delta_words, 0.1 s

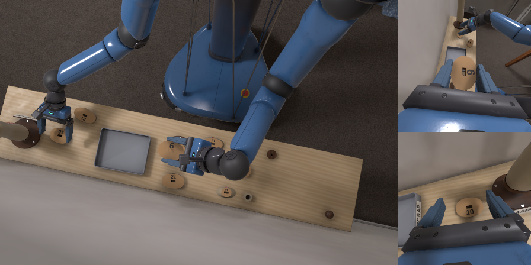R -522 1317 109, -22 64 -73, -96 0 29, 92. L -82 1042 39, -77 61 19, 24 0 97, 52. Base. Camera 1389, 0 100 9, 100 0 0

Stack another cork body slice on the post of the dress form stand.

R right 0 L right 3 down 5 away 7 cw 2 tipright 2 close 17 B500500500
